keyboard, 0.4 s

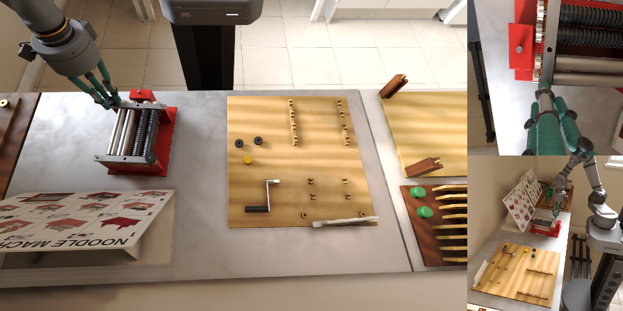R -329 511 370, 0 100 -1, 71 -1 -70, 24. Base. Camera 632, 2 93 38, 100 -2 0

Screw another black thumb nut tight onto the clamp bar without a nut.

> e46 x6
